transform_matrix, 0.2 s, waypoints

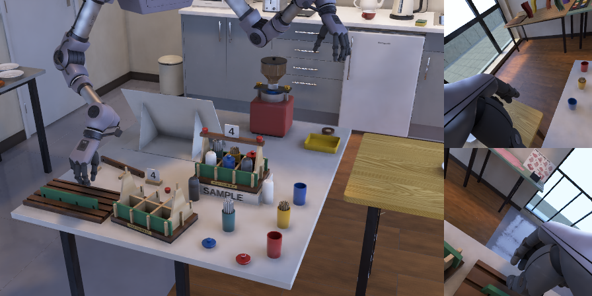R 256 -498 139, 0 -2 -100, 40 -91 2, 16, tips 15 31 124, 22 62 126, 5 62 125, -11 40 66, -27 38 59. L 573 328 478, -9 -16 -98, -98 16 7, 96, tips 15 12 123, 26 -105 124, 5 -106 125, -16 -106 122, -40 -102 103. Base. Camera 1624 -1128 966, -67 60 -44, 67 74 -1
right matrix: 0.915 0.404 0.000 0.256 0.404 -0.915 -0.019 -0.498 -0.007 0.017 -1.000 0.139; gripper: 0.016; thumb: 0.015 0.031 0.124; index: 0.022 0.062 0.126; middle: 0.005 0.062 0.125; ring: -0.011 0.040 0.066; little: -0.027 0.038 0.059
left matrix: -0.149 -0.985 -0.092 0.573 -0.974 0.162 -0.158 0.328 0.170 0.066 -0.983 0.478; gripper: 0.096; thumb: 0.015 0.012 0.123; index: 0.026 -0.105 0.124; middle: 0.005 -0.106 0.125; ring: -0.016 -0.106 0.122; little: -0.040 -0.102 0.103
base: 0.000 0.000 0.000

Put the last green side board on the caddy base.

right matrix: 0.908 0.420 0.003 0.211 0.420 -0.907 -0.010 -0.516 -0.002 0.011 -1.000 0.126; thumb: 0.015 0.032 0.124
left matrix: -0.149 -0.985 -0.091 0.573 -0.974 0.162 -0.157 0.328 0.169 0.066 -0.983 0.478
